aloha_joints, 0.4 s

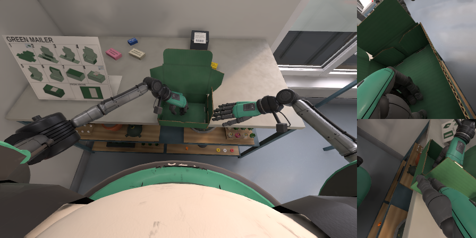R joints 4 54 -21 103 85 -66 -67, 358 -240 836, -1 0 -100, 16 99 0, 29, tips 55 104 74, 26 143 97, 3 153 103, -17 145 97, -40 123 85. L joints 39 28 -62 82 70 -56 -47, 428 18 798, 0 4 -100, -11 99 4, 16, tips 15 -31 125, 21 -62 125, 4 -62 125, -12 -62 121, -27 -65 109. Torso joints 347. Base. Head 2 60. Camera 79 3 1386, 47 2 -88, 4 -100 0
[0.680, 0.481, -1.081, 1.436, 1.226, -0.974, -0.823, 0.17, 0.015, -0.031, 0.125, 0.021, -0.062, 0.125, 0.004, -0.062, 0.125, -0.012, -0.062, 0.121, -0.027, -0.065, 0.109, 0.066, 0.937, -0.368, 1.793, 1.476, -1.151, -1.172, 0.31, 0.055, 0.104, 0.074, 0.026, 0.143, 0.097, 0.003, 0.153, 0.103, -0.017, 0.145, 0.097, -0.040, 0.123, 0.085, 0.347, 0.000, 0.000, 0.000, 0.037, 1.047]

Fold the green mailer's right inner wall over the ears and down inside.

[0.672, 0.467, -1.098, 1.403, 1.210, -0.967, -0.832, 0.27, 0.015, -0.031, 0.125, 0.022, -0.082, 0.128, 0.004, -0.063, 0.125, -0.012, -0.062, 0.121, -0.027, -0.065, 0.109, -0.271, 1.116, -0.138, 1.936, 1.462, -0.906, -0.837, 0.32, 0.055, 0.104, 0.074, 0.027, 0.143, 0.097, 0.004, 0.157, 0.098, -0.018, 0.145, 0.097, -0.040, 0.123, 0.085, 0.347, 0.000, 0.000, 0.000, 0.036, 1.045]
